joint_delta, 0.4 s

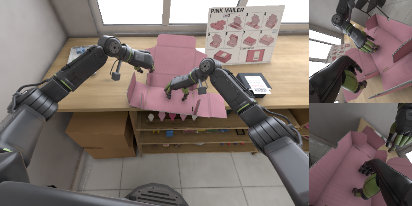R joints 55 14 -50 61 76 -72 -55, 554 -32 817, 1 0 -100, 10 99 0, 53, tips 15 12 124, 21 79 125, 4 81 125, -12 82 122, -27 83 109. L joints 59 33 -53 79 78 -57 -62, 617 125 912, 47 0 -88, -10 99 -5, 16, tips 15 -25 125, 15 -68 126, 6 -43 74, -10 -40 66, -22 -39 59. Torso joints 409. Base. Head 8 53. Camera 92 10 1370, 60 8 -80, 14 -99 0

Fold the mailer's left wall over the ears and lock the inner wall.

R495493488485485505500506t500501501i500511501m500504501r500499500l500500500 L484469497431507526438501t500500500i499499500m500500500r500500501l500500500 B500500500 E500499
